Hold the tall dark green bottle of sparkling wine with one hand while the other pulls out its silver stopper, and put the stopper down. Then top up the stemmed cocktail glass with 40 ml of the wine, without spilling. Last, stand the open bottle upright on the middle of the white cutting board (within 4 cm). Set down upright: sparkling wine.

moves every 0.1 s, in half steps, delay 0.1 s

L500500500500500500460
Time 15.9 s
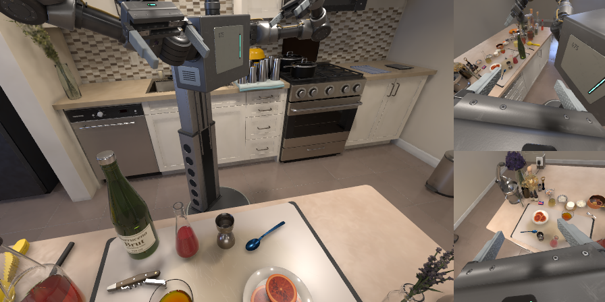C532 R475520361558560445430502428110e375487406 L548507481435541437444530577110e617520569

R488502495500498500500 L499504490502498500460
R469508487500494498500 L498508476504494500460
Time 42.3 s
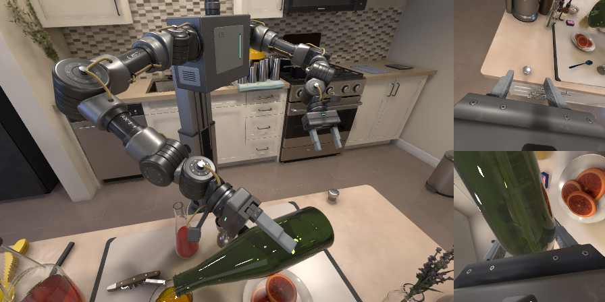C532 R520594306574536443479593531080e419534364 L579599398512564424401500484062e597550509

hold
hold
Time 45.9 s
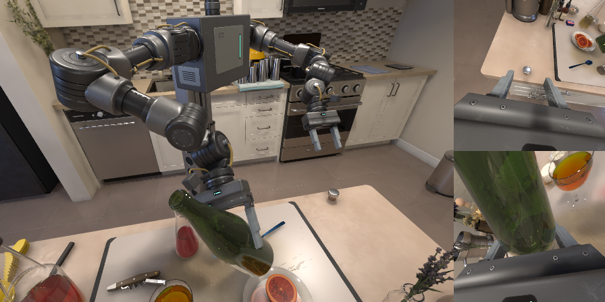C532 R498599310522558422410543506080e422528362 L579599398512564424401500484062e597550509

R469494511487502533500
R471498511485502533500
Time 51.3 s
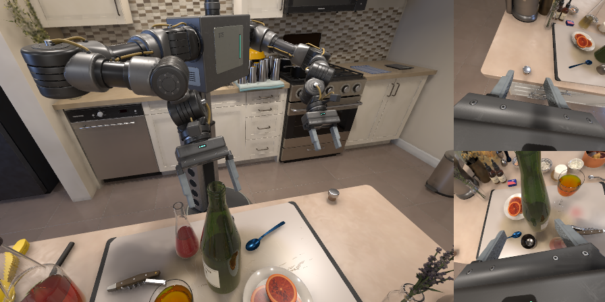C532 R488588334530572438410499456099e408524368 L579599399512564424401500484062e597550509

hold
hold
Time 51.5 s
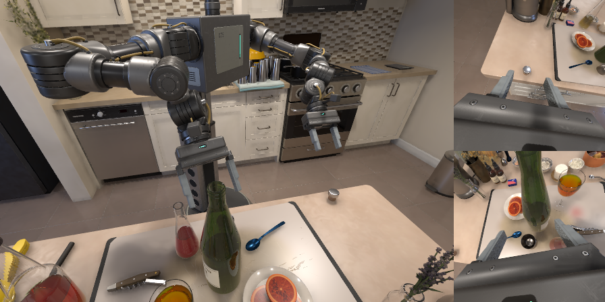C532 R489588334530573438410499456099e408524368 L579599398512564424401500484062e597550509

R500500498
R500504496
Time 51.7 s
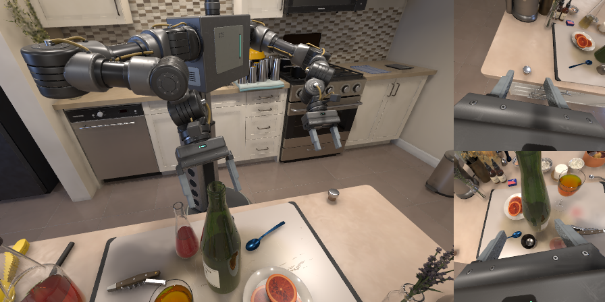C532 R489588334530572438410500456099e408524368 L579599399512564424401500484062e597550509

hold
hold
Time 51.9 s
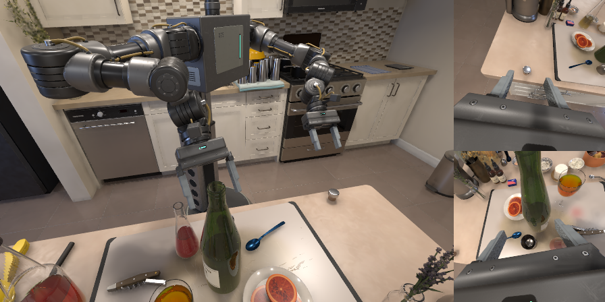C532 R489589334530573438410500456099e408524368 L579599399512564424401500484062e597550509

hold
hold
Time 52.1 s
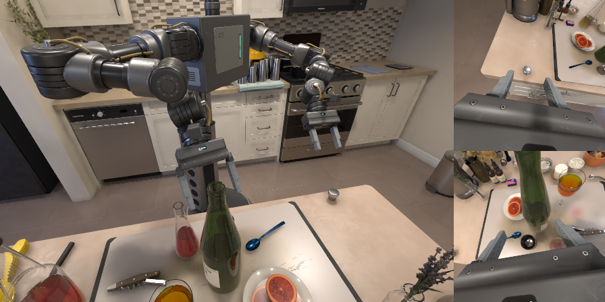C532 R489589334530573438410499456099e408524368 L579599398512564424401500484062e597550509

hold
hold
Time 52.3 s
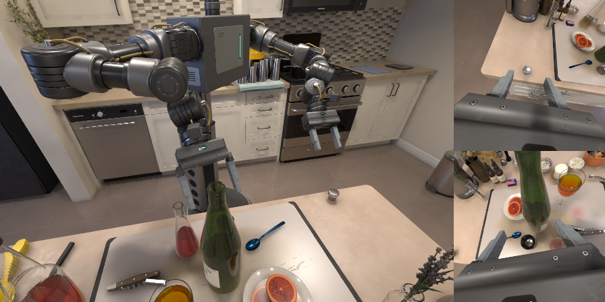C532 R489589334530573438410499456099e408524368 L579599399512564424401500484062e597550509

hold
hold
